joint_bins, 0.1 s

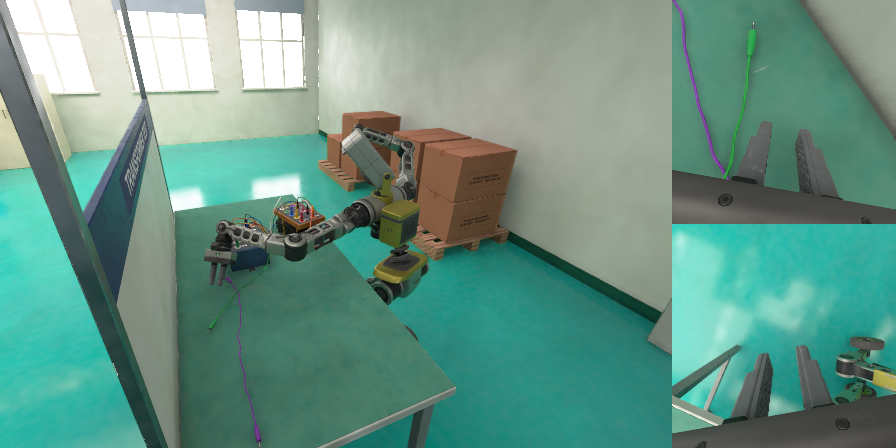R joints 139 47 -117 83 108 -109 -76, 450 -338 262, 5 -20 -98, -97 -26 0, 24. L joints 130 94 -122 71 49 -100 -92, 251 752 73, -30 51 -81, 89 45 -4, 24. Torso joints 269. Base. Camera -777 1205 858, 60 -66 -46, -73 -68 2

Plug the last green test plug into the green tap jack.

128 128 128 128 128 128 128 57 122 140 133 137 110 131 129 56 128 128 128 128
